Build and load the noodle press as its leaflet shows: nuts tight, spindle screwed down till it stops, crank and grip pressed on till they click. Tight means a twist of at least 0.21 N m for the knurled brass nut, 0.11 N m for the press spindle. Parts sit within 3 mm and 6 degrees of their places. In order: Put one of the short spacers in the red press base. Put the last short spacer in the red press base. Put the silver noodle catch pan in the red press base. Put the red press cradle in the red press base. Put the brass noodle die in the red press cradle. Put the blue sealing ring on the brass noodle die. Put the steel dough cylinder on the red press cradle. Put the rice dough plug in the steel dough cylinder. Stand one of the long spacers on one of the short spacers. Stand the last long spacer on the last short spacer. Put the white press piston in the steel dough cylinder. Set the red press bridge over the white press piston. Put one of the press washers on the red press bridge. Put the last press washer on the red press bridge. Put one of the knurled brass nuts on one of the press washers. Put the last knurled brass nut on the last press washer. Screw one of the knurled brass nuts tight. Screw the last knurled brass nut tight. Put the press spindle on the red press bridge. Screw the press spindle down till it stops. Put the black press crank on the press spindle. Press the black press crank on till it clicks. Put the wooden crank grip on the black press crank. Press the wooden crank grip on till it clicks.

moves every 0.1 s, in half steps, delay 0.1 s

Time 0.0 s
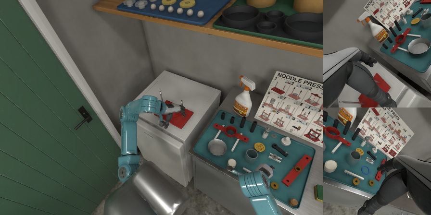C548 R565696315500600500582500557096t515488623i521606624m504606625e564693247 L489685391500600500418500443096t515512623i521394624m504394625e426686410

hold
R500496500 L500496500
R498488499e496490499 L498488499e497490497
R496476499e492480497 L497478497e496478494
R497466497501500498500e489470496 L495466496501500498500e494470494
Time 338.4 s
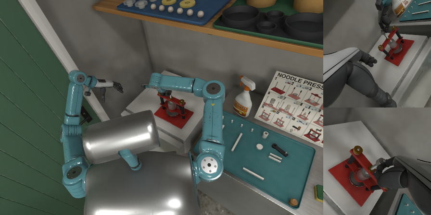C548 R477695439492599485547517587000t532578594i525600625m505540564e533642389 L402673437500600500415500447096t515512623i521394624m504394625e359672378

R501506522i504505498
R507506522i504508498
R514506520
R521506518i501511497
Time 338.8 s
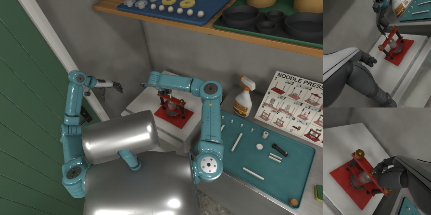C548 R476695443492599485546517587000t532578594i531599625m505540564e532643389 L402674437500600500415500447096t515512623i521394624m504394625e359672378

R525504513i501512496
R528504505i499512496
R528504497i496510497
R526502492i494506498
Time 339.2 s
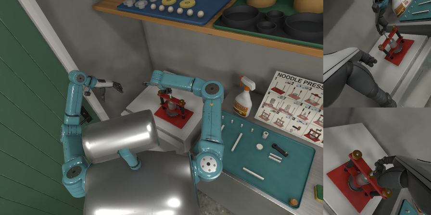C548 R480696444492599485545517588000t532578594i537615619m505540564e535643389 L402674438500600500415500447096t515512623i521394624m504394625e359672378

R518500485i493502500
R509500480i494501500
R501500479i493497502
R496502482i495495503
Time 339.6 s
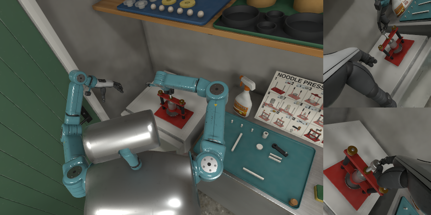C548 R483696441492599485547517587000t532578594i528621616m505540564e538643388 L403674438500600500415500447096t515512623i521394624m504394625e359672378

R491502482i497493503
R486502485i498492503
R480500491i500492503
R475500498i502493503
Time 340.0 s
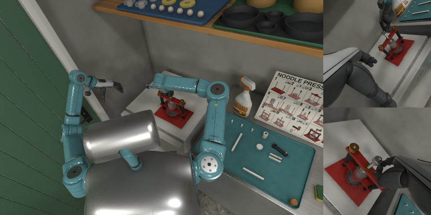C548 R481696438492599485547517586000t532578594i522614619m505540564e537643388 L403674438500600500415500447096t515512623i521394624m504394625e359672378

R477502507i504494503
R478502514i506495502e480494504
R483504519i508497501
R490504522i508500500
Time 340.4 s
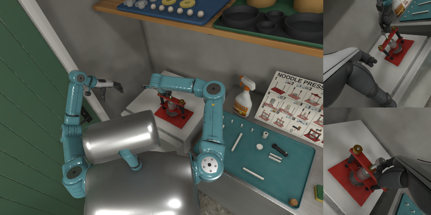C548 R477696439492599485547517586000t532578594i523601624m505540564e533642389 L402673437500600500415500447096t515512623i521394624m504394625e359671378

R500506525i506505499
R507506523i507509498
R514506520i505511497
R522506516i503511496
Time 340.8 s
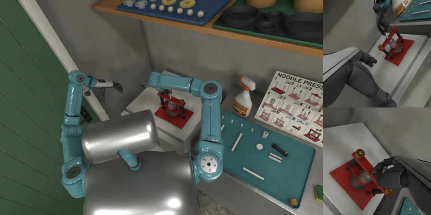C548 R476696443492599485546517587000t532578594i533602624m505540564e532643389 L402674437500600500415500447096t515512623i521394624m504394625e359671378

R524504510i502509496
R527502507i499506498
R532502505i497507497
R539500503i494507498
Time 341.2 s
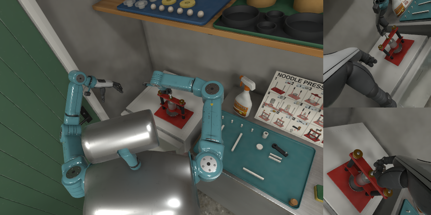C548 R480697444492599485545517588000t532578594i539610620m505540564e535643389 L402674438500600500415500447096t515512623i521394624m504394625e359671378

R538494500i492503499
R528478499i493502500
R513452500i495498502
R504442501i497496502
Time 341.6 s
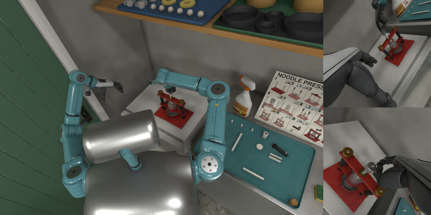C548 R486692444492598485546517587000t532578594i530615619m505540564e539641387 L403674438500600500415500447096t515512623i521394624m504394625e359671378

R500460500i499495502
hold
hold
hold
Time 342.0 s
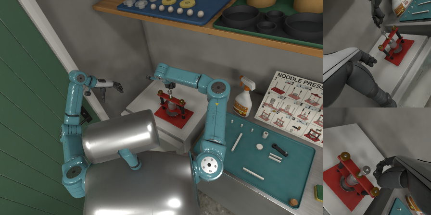C548 R486687444492598485547517587000t532578594i529610621m505540564e538639387 L403674438500600500415500447096t515512623i521394624m504394625e359671378

R499500502500498500500
R499500502500494500500
R499500504502488501500
R500500506503484499500
R499500508503478499500
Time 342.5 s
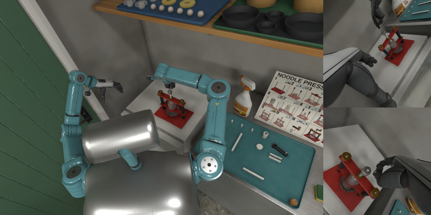C548 R486687445493599485541517590000t532578594i529610621m505540564e539640387 L402674438500600500415500447096t515512623i521394624m504394625e359671378

R497498509504470499500e510498497
R496498511505466498500e513496494
R498498512507464498500
R497498514506464500500
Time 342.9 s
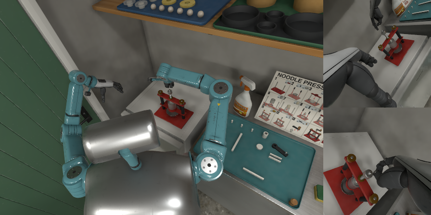C548 R485687447498599487521513597000t532578594i529610621m505540564e541640386 L402674438500600500415500447096t515512623i521394624m504394625e359672378

R498498512506464502500
R498500512504464499500
R498500512504462499500
R495500513506462502500
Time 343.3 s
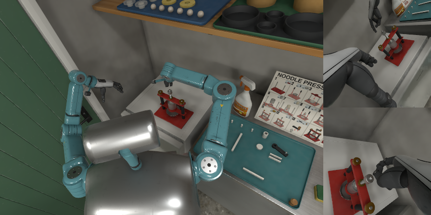C548 R485686450501600490495510599000t532578594i529610621m505540564e545642385 L403674438500600500415500447096t515512623i521394624m504394625e359672378

R497500514506464502500
R500500513506464502500
R498498512506462502500
R498500512506462502500
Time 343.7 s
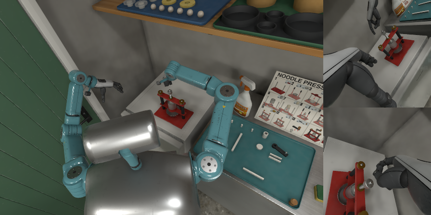C548 R484686453502600495465505593000t532578594i529610621m505540564e547645385 L402674438500600500415500447096t515512623i521394624m504394625e359672378

R498500512503464503500e504510499
R498500512503466503500e503506499
R498498512503468503500e500508500
R499500508504474501500e499512502
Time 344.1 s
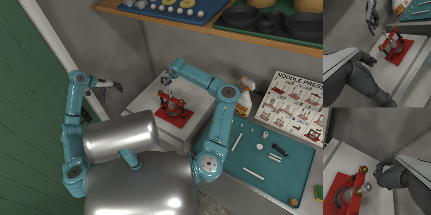C548 R484686455501600498445502583000t532578594i529610621m505540564e547647385 L403673438500600500415500447096t515512623i521394624m504394625e359672378

R499500508504480501500
R499500504502486501500
R499500502499492502500
R500500500500496500500
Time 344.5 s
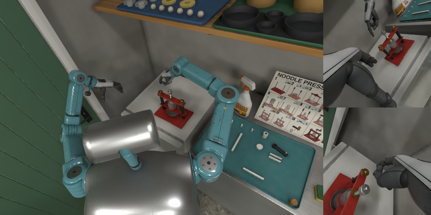C548 R484686456500600500434500575000t532578594i529610621m505540564e547649386 L402674438500600500415500447096t515512623i521394624m504394625e359672378

hold
R500500500500500500500
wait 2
Rt500499502
Rt499485515i499499501m500499512
